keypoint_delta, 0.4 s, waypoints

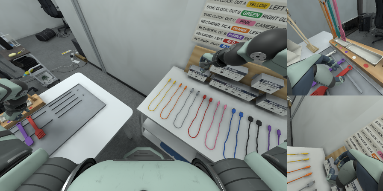R 299 332 406, 2 99 17, 8 -17 98, 7, tips 15 25 90, 15 53 92, 6 36 62, -8 34 56. L -693 513 231, -28 90 34, 68 -6 73, 25, tips 13 -20 105, 19 -58 105, 6 -58 105, -8 -34 55. Base. Head 0 55. Camera 618, 0 82 57, 100 0 0

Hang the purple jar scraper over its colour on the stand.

R500500500499501496499500505t500500500i500501500m500501499r500500500 L442537457544526429556520431t500500500i500500500m500500500r500500500 B500500500
